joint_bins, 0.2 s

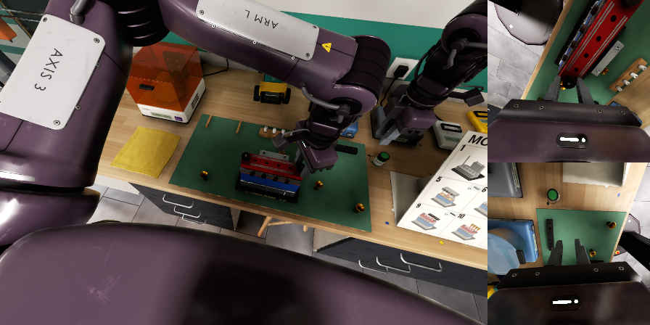R joints 123 40 -128 91 -74 24 39, 530 -266 945, 0 0 -100, -99 -13 0, 24. L joints 113 0 -107 97 -71 21 125, 400 -70 918, 0 0 -100, 89 47 0, 31. Torso joints 664. Base. Camera 122 14 1359, 50 13 -86, 24 -97 0

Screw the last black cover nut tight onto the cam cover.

128 128 128 128 128 128 128 55 128 128 128 128 128 128 128 36 128 128 128 128
